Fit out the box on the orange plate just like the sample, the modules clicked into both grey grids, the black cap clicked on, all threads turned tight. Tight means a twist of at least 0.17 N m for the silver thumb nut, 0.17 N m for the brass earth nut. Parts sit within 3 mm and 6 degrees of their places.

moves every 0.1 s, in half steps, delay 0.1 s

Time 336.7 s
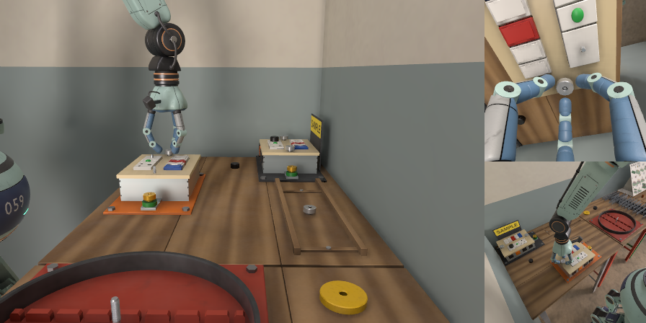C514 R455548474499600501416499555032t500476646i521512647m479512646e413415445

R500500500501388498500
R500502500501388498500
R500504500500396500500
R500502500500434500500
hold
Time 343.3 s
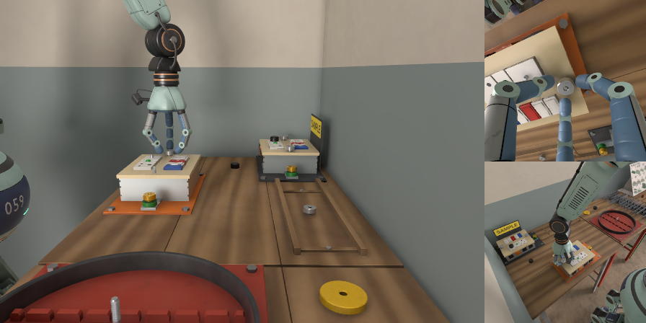C514 R455548474500600501566500576033t500476646i521512646m479512646e413415445

R500500500500388500500
R500500500500390500500
R500500500500390500500
R500500500501388498500
R500500500501388498500
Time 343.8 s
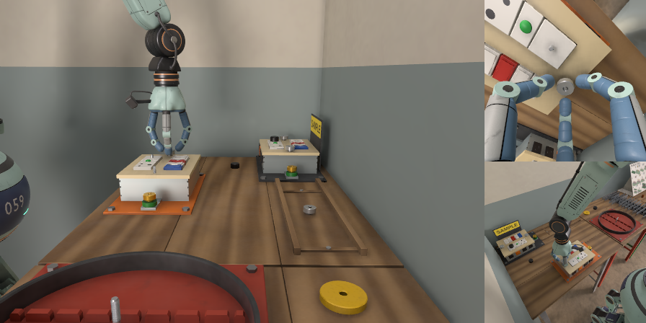C514 R455548474500600500468500595033t500476646i521512646m479512646e413415445

R500502500500388500500
R500504500500396500500
R500502500500434500500
R500500500500478500500
R500500500500496500500
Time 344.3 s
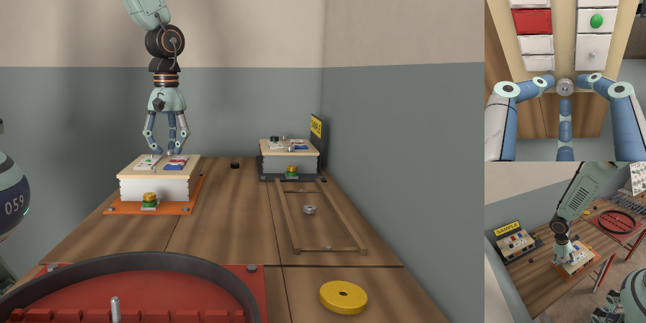C514 R455549474500600500414500551033t500476646i521512646m479512646e413415445

hold
hold
R500506500500502500500t500505500i497498500m504497500
R500510500500504500500t500509500m508495500
R500506500500508500500t500504500i497498500m503498500
R500502500500514500500t500504500i496498500m504498500
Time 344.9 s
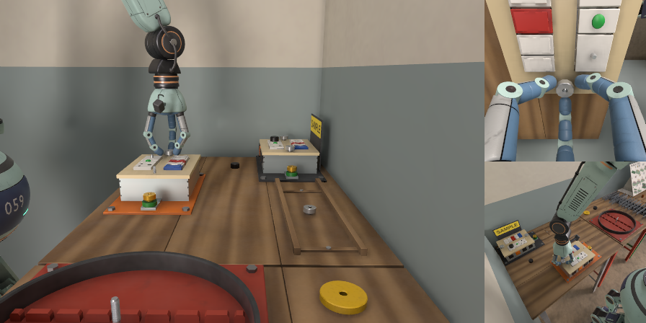C514 R455550474500600501415500553024t500481646i519511646m483510647e414416445

R498500499500530500500t500498500m499500500
R498500499500548500500i496498500
R500500500500572500500t500506497i494496497m508495496
R500500500500590500500t500519491i480488487m523486486
R500500500500600500500t500527485i470483476m533480475
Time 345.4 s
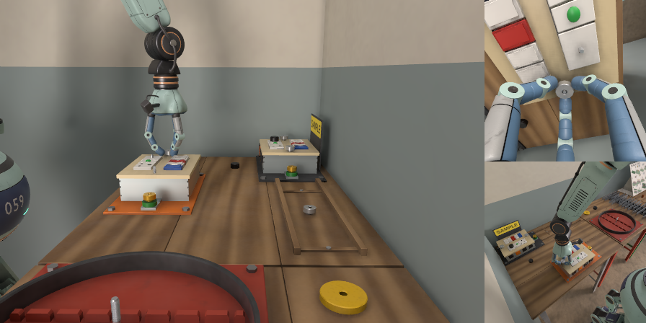C514 R455550474500600501447500585021t500482646i516508646m484510646e414416445

R500500500499602502500t500529482i466482471m535478470
R500500500499600502500
R500498500500602500500i465484472m532477471
R498498499500602500500i464485472m531476472
R498498499500602500500i464486472m530475472
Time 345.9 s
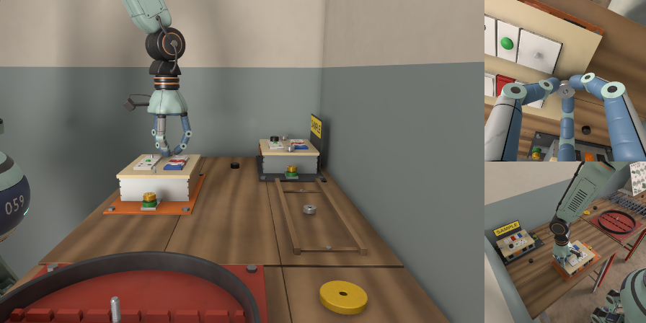C514 R455550474500600500538500593018t500484645i516505645m488512645e414416446

R500498500500604500500
R500498500500602500500
R500498500500600500500
R500498500500602500500
R498498499500604500500i463486472m531475472
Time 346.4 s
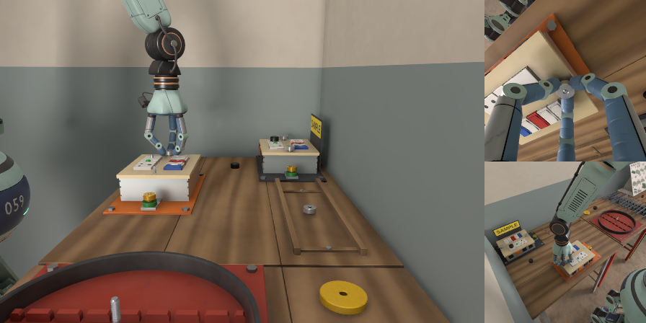C514 R455550475500600500597500523017t500484645i516506645m487511645e414416446

R498498499500602500500
R499498497500590500500
R499498497500574500500
R499498497500558500500
R499498497500546500500i463486472m530474472
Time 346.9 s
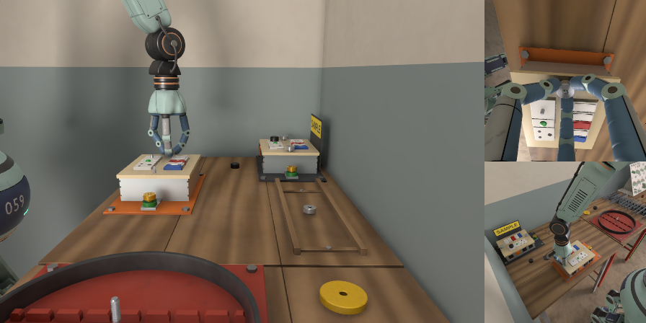C514 R455550475500600500583500445017t500484645i515507645m487511646e414416446

R499498497500536500500
R499498497500532500500
R499498497500526500500
R499498497500520500500
R499498497500516500500
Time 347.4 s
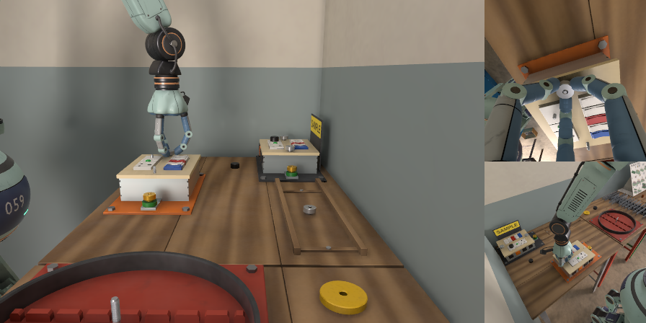C514 R455550475500600501562500422017t500484645i514508645m485509646e414416446

R497498498500514500500
R497498498500512500500t501528482i465486472m533477471
R497498496500512500500
R497498496500514500500
R497498496500514500500
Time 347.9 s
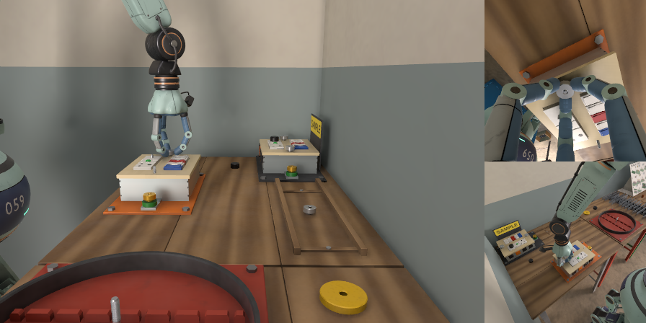C514 R455550475500600501551501414017t500484645i514508645m485509646e414416445

R499498497499512502500
R498498499499512502500
R497498498500514500500
R497498496500514500500
R497498496500514500500
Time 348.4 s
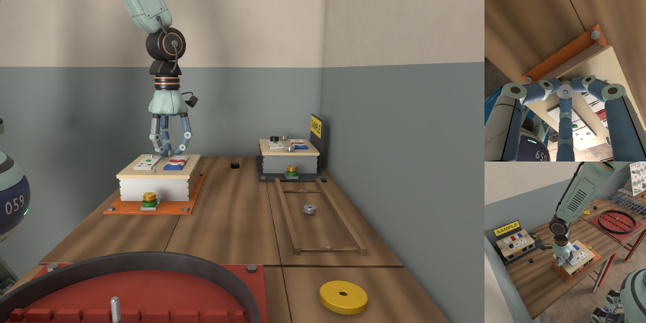C514 R455550475500600501540501408017t500484645i514508645m485509646e415416446

R497498498500512500500
R497498498500512500500
R497498498500514500500
R497498498500514500500
R497498496500514500500
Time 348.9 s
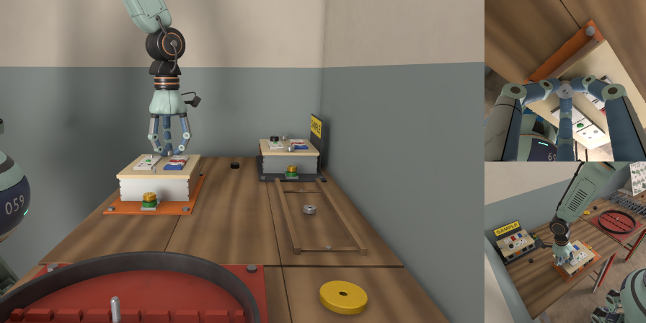C514 R455550475500600501527501404017t500484645i514508645m486509646e414416445

R497498496500514500500
R497498498500512500500
R497498498499512502500
R497498498499512502500
R497498498500508500500t501528482i465485473
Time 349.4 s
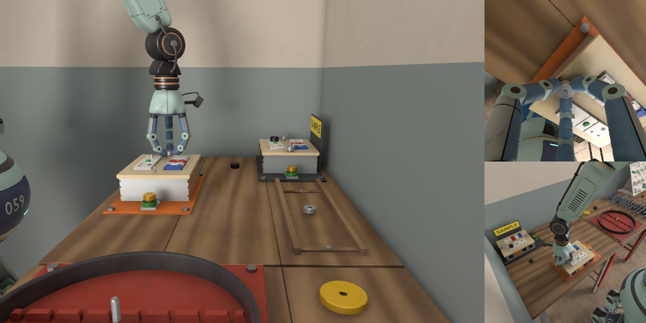C514 R455550475500600501515501401017t500484645i514508645m486509646e415416446

hold
hold
R497498498500504500500
R497498498500508500500t501528482
R497498498500506500500t501528482
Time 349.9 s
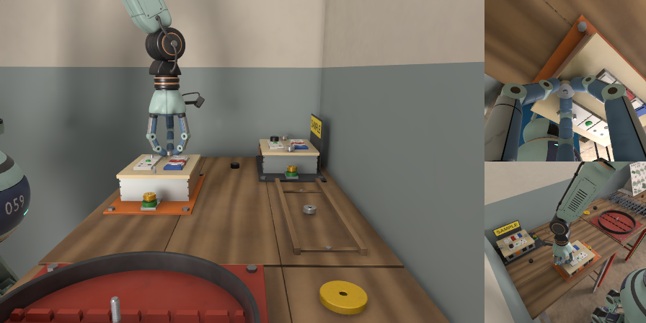C514 R455550475500600501510501401017t500484645i514508645m486510646e414416445

R497498498499504502500t501528482
Rt501528482
Rt501528482
Rt501528482
Rt501528482
R497498498500500500500t501528482
R497498498500506500500t501528482
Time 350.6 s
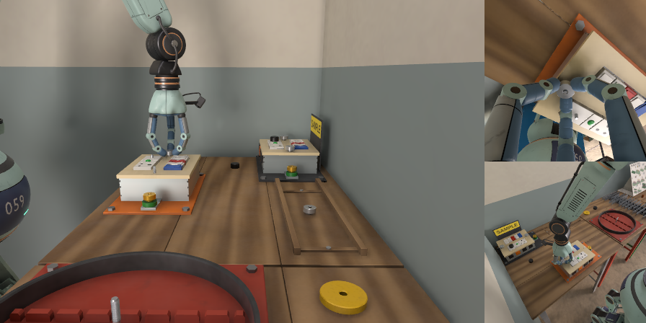C514 R455550475500600501507501400017t500484645i514508645m486510646e415416446

R497498498500512500500t501528482
R497498498500514500500t502528482
R497498498500514500500t502528482
R497498498500512500500t502528482i465485473
R497498498500512500500t502528482
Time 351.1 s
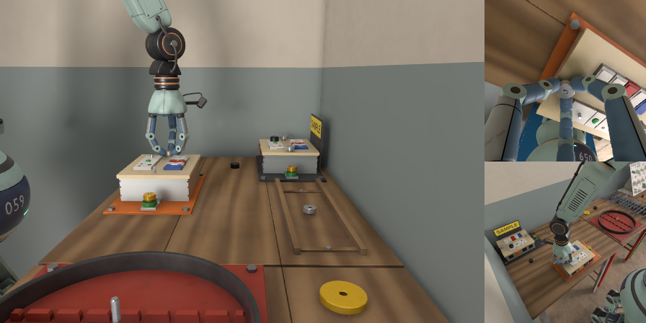C514 R455550475500600501495501400017t500484645i514508645m486510646e414416445

R498498499500514500500t502528482
R498498499500514500500t502528482
R497498498500514500500t502528482
R497498498499514502500t502528482
R498498499499514502500t502528482
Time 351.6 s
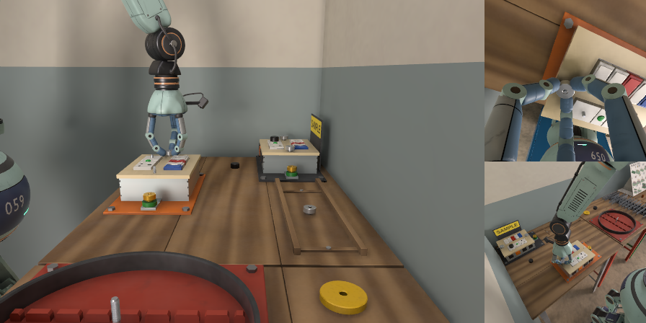C514 R455550475500600501482501402017t500484645i515507645m486510646e414416445

R498498499500512500500t502528482
R497498498500508500500t502528482
Rt502528482
Rt502528481i464487473m531475471
Rt502528481
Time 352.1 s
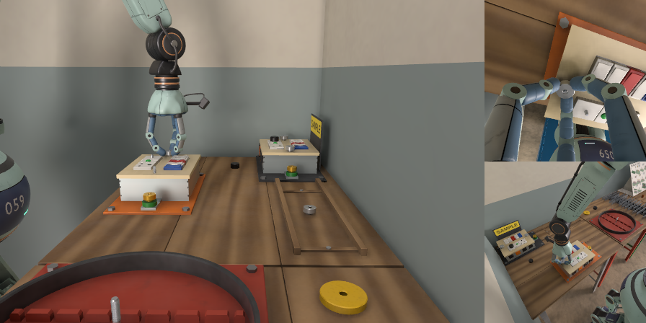C514 R455550475500600501476501403017t500484645i515507645m487510646e415416445

Rt502528482
Rt502528482
Rt502528482
R498498499500506500500t502528482
R498498499500512500500t502528481
R497498498500514500500t502528482m531474471
R497498498500514500500t502528482
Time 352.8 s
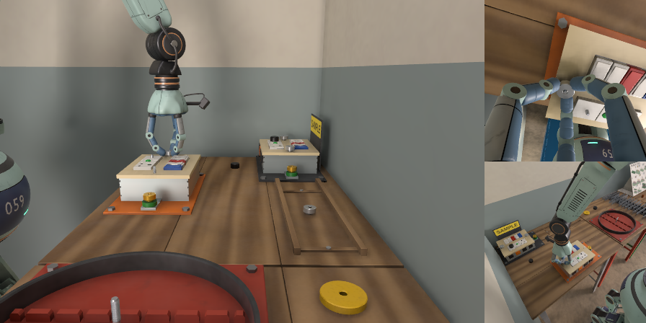C514 R455550475500600501471501404017t500484645i515507645m486510646e414416445

R498498499500514500500t502528482
R498498499500514500500t502528482
R497498498500514500500t502528482
R497498498500514500500t502528482
R498498499499514502500t502528482i464488474
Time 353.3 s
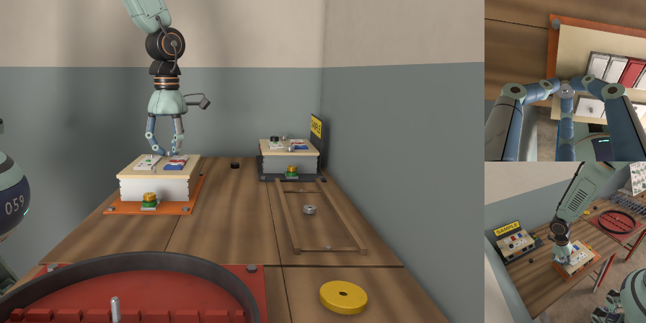C514 R455550475500600501459501409017t500484645i515507645m487510646e414416445

R498498499499514502500t502528482
R497498498500516500500t502528482
R497498498500514500500t502528481i464488473
R498498499500508500500t502528481
Rt502528481i463489473m530473471
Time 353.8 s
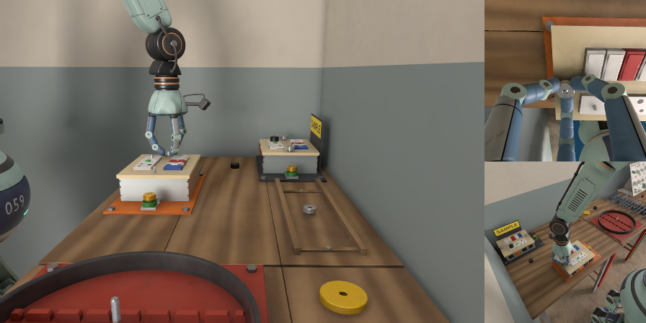C514 R455550475500600501448500414017t500484645i515507645m487511646e415416446

Rt503528481
Rt503528482
Rt503528481
Rt503528481
R497498498500502500500t503528481m530472470
R497498498500506500500t503528481
R497498498500508500500t503528481
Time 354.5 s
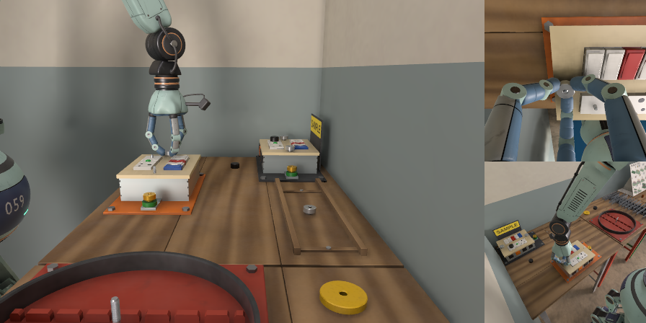C514 R455550475500600501447501415017t500484645i515507645m487511646e414416445

R498498499500510500500t503528481
R498498499500510500500t503528481
R497498498500510500500t503528481i463490473m529472470
R497498498500510500500t503528481
Rt503528481
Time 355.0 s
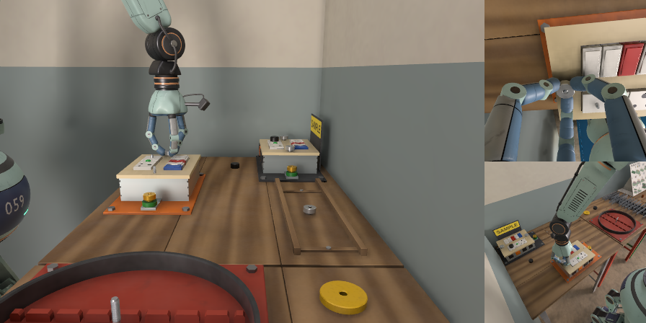C514 R455550475500600501440501420017t500484645i515507645m487511645e414416445

Rt503528482m529471471
Rt503528482
Rt503529481
R498498499t503529481
Rt503529481
Rt502522487i470489480m526479478
R498496499t501508496i489497495m509491495
R498492499500500500500t500499500i501501500m499500500
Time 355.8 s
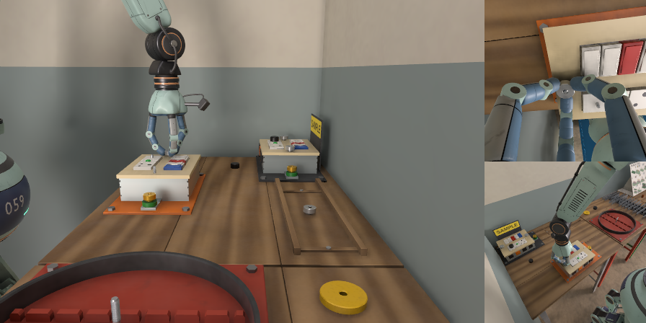C514 R455550475500600501439501420018t500483645i515507645m487510646e414416445

R498490499500494500500t500497500i502502500m497501500
R498490499500486500500t500497500i502503500m496501500
R498494499500470500500
R500498500500458500500m497501500
R502498501500470500500t500498500i502501500
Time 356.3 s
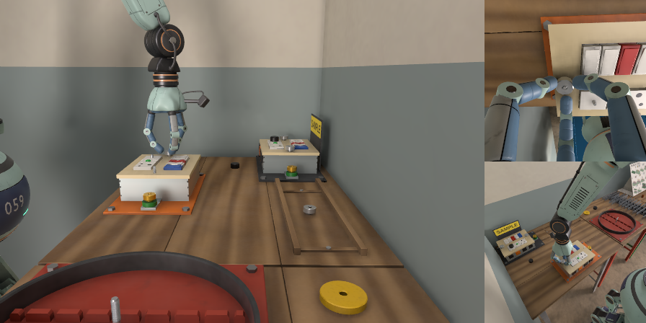C514 R455548474500600501453501412026t500479646i518510646m482512646e413415445

R502498501500482500500i502502500m498501500
R500500500500458500500t500498501i502502501m498500501
R500500500500424500500t500498501
R500500500500410500500
R500500500500404500500m499500500
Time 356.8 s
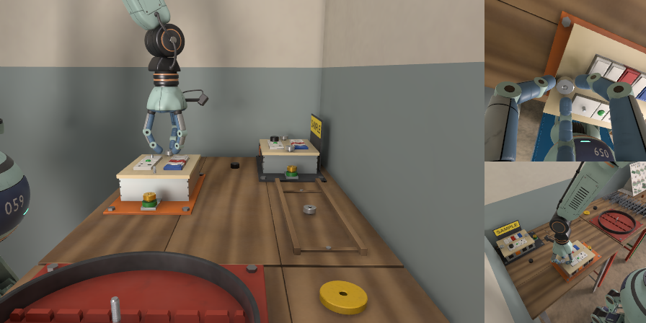C514 R455548475500600500498500400032t500476647i521512647m480512647e413415445

R500500500500404500500
R500500500500404500500
R500502500500404500500
R500504500500412500500
R500502500500446500500
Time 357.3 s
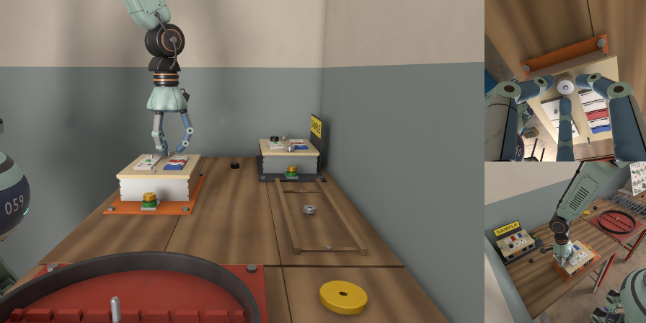C514 R455548474500600500576500436032t500476647i521512647m479512647e413415445

R500502500500480500500
hold
R500500500
Rt500505500i495498500m505497500
R500504500
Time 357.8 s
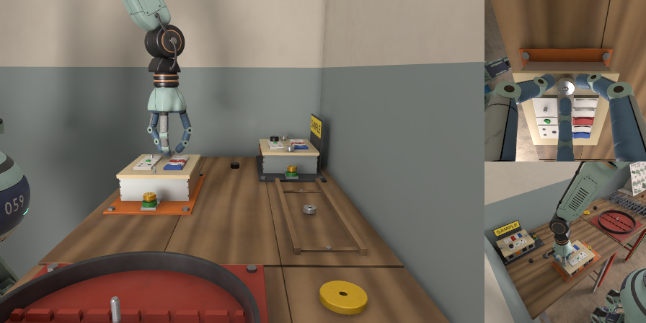C514 R455549474500600500586500449031t500477647i520512647m480512647e413415445

R500508500t500505500i495497500m505497500
R500508500t500503500
Rt500508497i490494495m510494495
Rt500515492i480488487m520488487
Rt500521488i473485481m526485481
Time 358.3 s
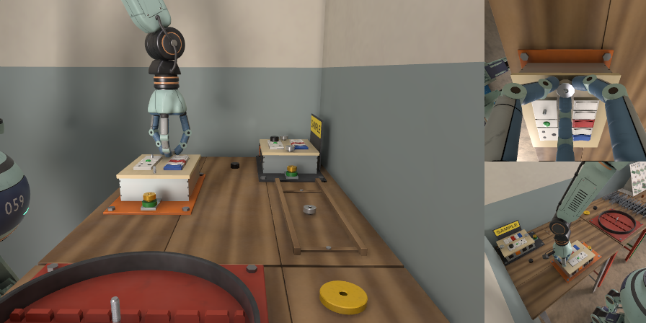C514 R455550475500600500586500449019t500483646i516509646m485509646e414416446

R500498500500506500500i474485482
R500498500500512500500t500519489m524486483
R500498500500514500500
R500498500500514500500
R500498500500514500500t500522487i471485479m527483480
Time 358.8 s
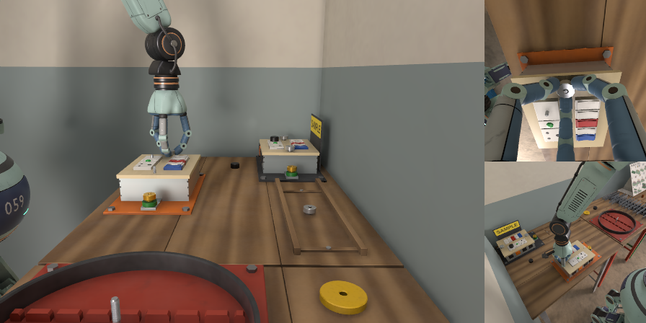C514 R455550475500600500581500441018t500484645i516508646m486510645e414416446

R500498500500514500500t500524485i467483475m529481476
R500498500500514500500t500527483i464482471m531478473
R500498500500514500500i464483471
R500498500500514500500i463484471
R500498500500516500500
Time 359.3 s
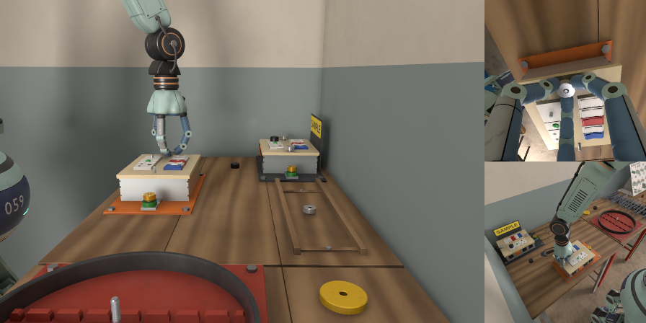C514 R455550474500600500573500431018t500484645i517506646m488511645e414416446

R502498501500516500500
R502498501500514500500i462486471m528476474
R502498501500514500500
R502498501500516500500i461488471m527474474
R502498501500516500500
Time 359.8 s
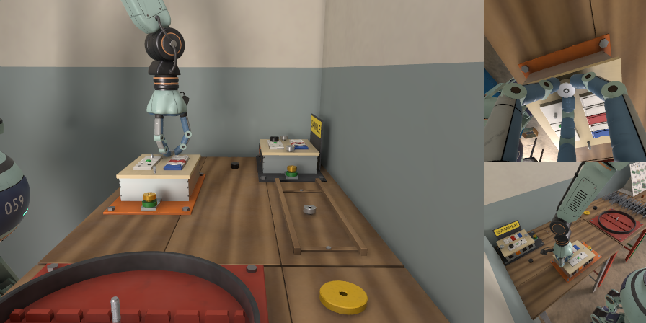C514 R455550474500600500563500422018t500484645i518505646m489512645e414416446

R503498499500516500500
R499498497500514500500t501527482i461490471m527472472
R498498499500514500500
R499498497500514500500t501527482i462492472m527470472
R499498497500514500500
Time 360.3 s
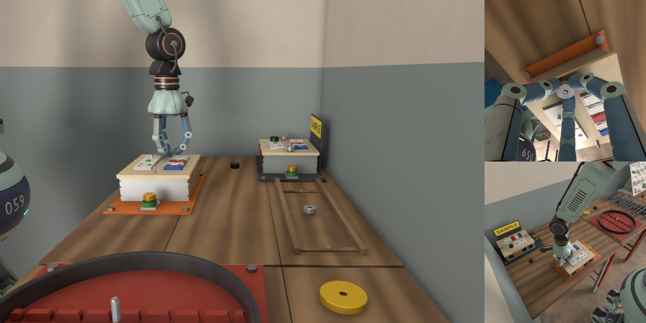C514 R455550475500600501553501415017t500484645i516504645m489513645e415416446

R497498496500510500500t501527482i461493472m526468471
hold
Rt501527482i461495472m525467471
hold
Rt501527483i460496473m525466471
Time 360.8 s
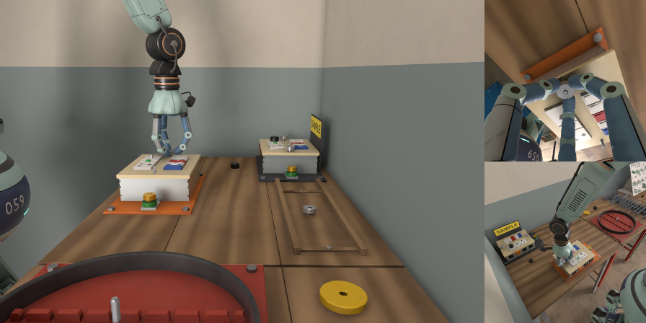C514 R455550475500600501549501413017t500484645i516504645m488513645e415416446

Rt501527483m524465471
Rt501527483i460497473
R497498496500506500500t501527482m524465470
R497498498500512500500t501527482i460498473m524465470
R497498498500514500500t501527482m524464470
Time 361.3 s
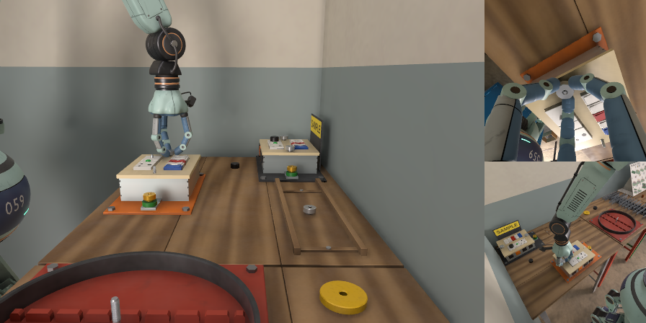C514 R455550475500600501546501411017t500484645i515506645m487512646e415416446

R497498496500514500500t502527482
R502498501500514500500t501530480i487475483m525475475
R503500495500514500500t500526484i503484500m527502485
R504498493500514500500t500525485i503485500
R503498495500514500500t500526485i498487496m527502486
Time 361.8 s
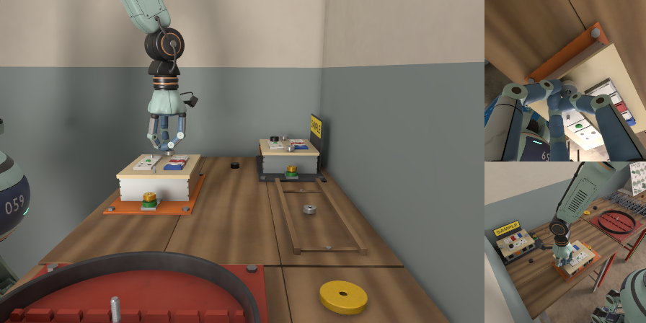C514 R454550475500600501535501406011t500487645i488504633m491489638e414416446

R504500493500512500500t500499501i524506514m494516509
R504498493500510500500m494516508
Rt500499499
Ri522506511m497513505
R505508498t500504496i523508511m500509502
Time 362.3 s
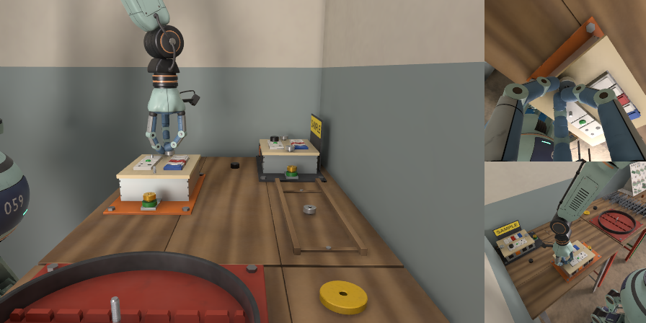C514 R454549474500600501528501404009t500482647i498503638m484504647e414416445

Ri526509512m501507501
R502500501t500505497i529509513m502506500
Rt500506497i532510513m502502499
Rt500504499i531511512m501498499
Rt500499503i531512511
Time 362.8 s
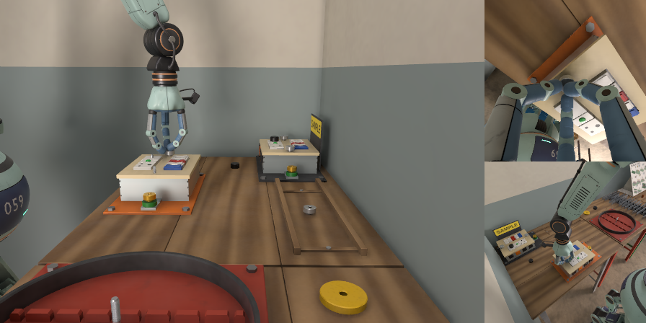C514 R454548474500600501528501404010t500488643i509504643m486510647e413415445

Rt500497504i529513510
R503514499t500488503i537518507m493503500
R506520501i539520506
R508524502499496502500i539521506
R509520500499492502500i538521507
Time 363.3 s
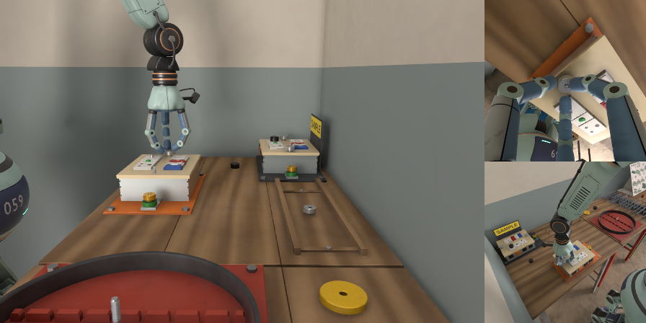C514 R454549475500600500529500404037t500477647i529514648m480511647e414416445

R504512500500484500500i509506502
R500504500502468501500i494498500
R498502499501458503500i487493499
R500502500499470502500i484491498
R500502500499480502500i486492497m499501500
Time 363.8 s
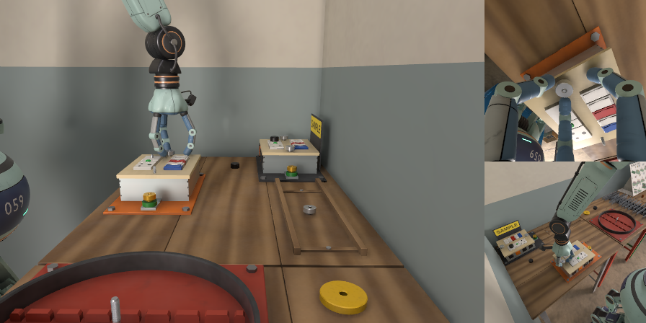C514 R455550475501600500551500414039t500476647i530517649m480511647e414416445

R498502499501466503500i489493496
R498500499502448501500i494497498
R500502500500438500500i498499500
R500504500500442500500
R500502500500464500500i501501500
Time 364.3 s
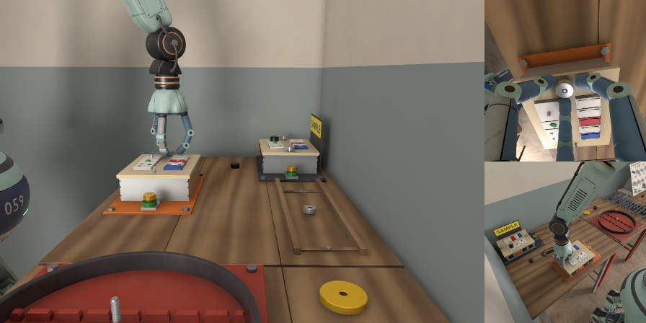C514 R455550475500600500583500444032t500476647i520512647m479512646e415416446

R500500500
hold
hold
Rt500506500i496497500m504498500
hold
R498500499t500506500m504498500
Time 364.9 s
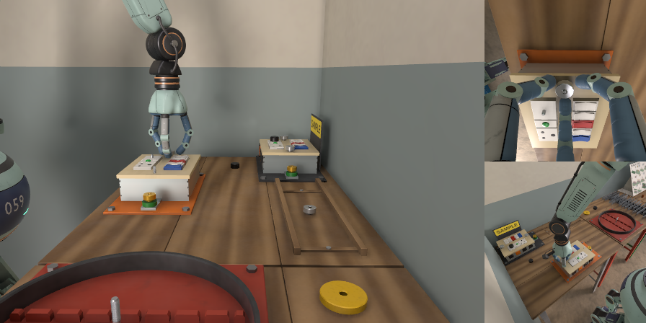C514 R455550475500600500586500449026t500480647i519511647m481511647e415416446

Rt500502500i496498500m504498500
R500500500t500500499i496498500m504498500
R500500500500502500500t500508496i492496496m507496496
R500500500500506500500t500520490i479488486m521488486
R500500500500510500500t500529482i468482474m532481474
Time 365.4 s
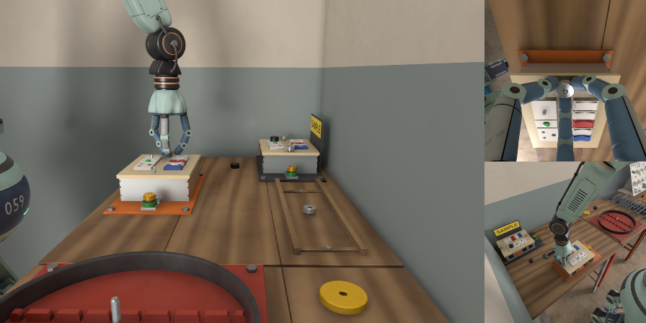C514 R455550475500600500585500447019t500483646i515509646m485509646e415416446

R500498500500514500500t500530480i466480471m534480471
R500498500500514500500t500530481m533480472
R500498500500514500500t500529482
R500498500500514500500
R502498501500514500500i466482472m531478473
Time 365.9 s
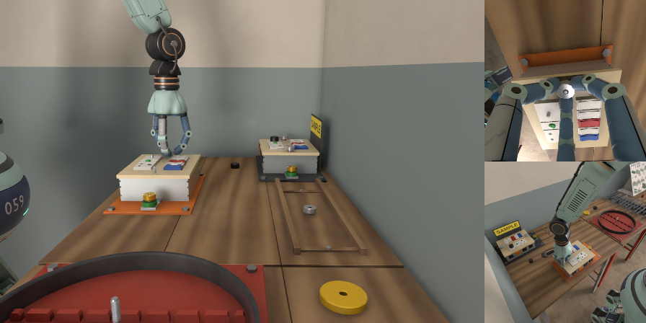C514 R455550475500600500578501437017t500484646i516507645m487510645e415416446

R502498501500514500500
R502498501500514500500
R502498501500514500500i464484472m530477473
R502498501500516500500
R502498501501516498500
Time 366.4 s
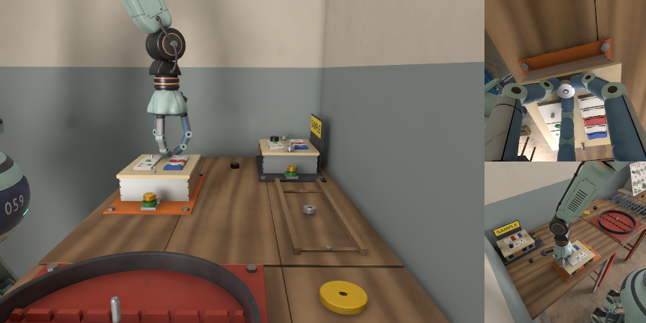C514 R455550475499600500569501427017t500484646i517506645m488511645e415416446

R502498501501514498500i463486471m528475473
R502498501500514500500
R502498501500516500500m527473473
R502498501500516500500
R502498501500516500500i462488471m526472473
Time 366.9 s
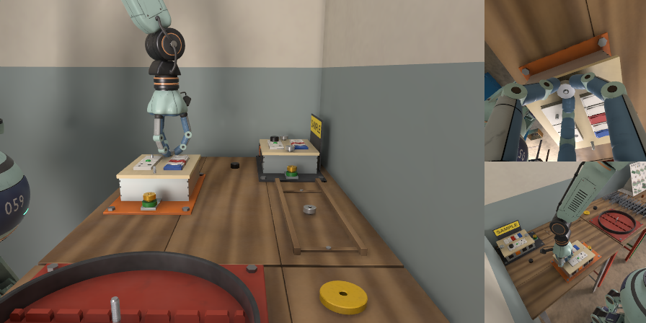C514 R455550475500600501559501419017t500484646i516504645m488513645e415416446

R501498498500514500500i463489472m527471472
R498498499498514499500t501529482i464491473m527470472
R498498499498514499500
R498498499500510500500t501529482m526468472
Rt501529482i463493474
